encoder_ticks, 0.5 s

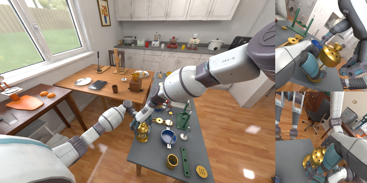R joints 133 -7 -140 88 -3 46 63, 530 205 127, 0 1 -100, -84 54 0, 101, tips 22 -2 153, 29 119 155, 6 118 155. L joints 38 32 -15 82 106 -98 -17, 533 200 52, -76 -51 -41, -56 83 0, 48, tips 21 -20 153, 29 -88 154, 5 -90 153. Torso joints 482. Base. Camera 189 45 701, 70 41 -59, 51 -86 0
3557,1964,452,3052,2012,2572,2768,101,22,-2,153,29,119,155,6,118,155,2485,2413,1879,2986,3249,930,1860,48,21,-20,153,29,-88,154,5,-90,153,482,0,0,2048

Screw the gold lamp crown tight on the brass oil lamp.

3378,1944,697,2918,1482,3048,2541,101,22,-3,153,29,119,155,6,119,155,2485,2413,1879,2987,3249,930,1861,34,23,-51,146,29,-69,149,6,-79,151,482,0,0,2048
